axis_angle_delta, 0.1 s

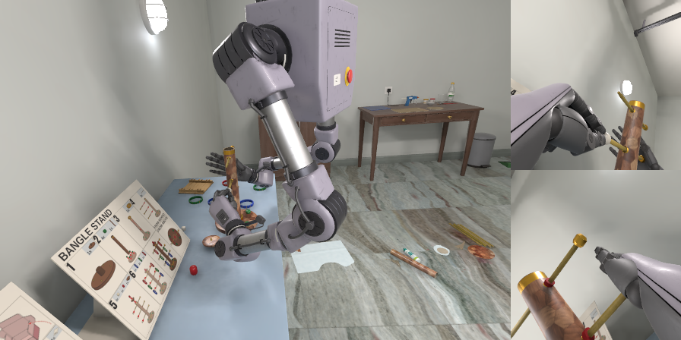R 388 -92 985, -10 97 23, 90 -1 44, 29, tips 55 104 74, 30 142 99, 5 154 102, -20 144 98, -44 123 85. L 278 42 961, 51 -86 0, -60 -36 -71, 0, tips 15 -40 125, 21 -52 126, 5 -51 126, -11 -40 66, -27 -37 60. Base. Camera -292 719 1380, 51 -78 -36, -85 -53 -7

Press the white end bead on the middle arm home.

right position: -0.1 0.3 0.0; gripper: 2.8; thumb: 0.0 0.0 0.0; index: 0.0 0.0 -0.1; middle: 0.0 0.0 0.0; ring: 0.0 -0.1 0.0; little: 0.0 0.1 -0.1
left position: 0.1 -0.3 0.0; thumb: 0.2 -1.5 -0.6; index: -0.1 0.9 -0.4; middle: 0.0 0.8 -0.4; ring: 0.0 0.0 -0.3; little: 0.0 0.0 -0.3
base: 0.0 0.0 0.0
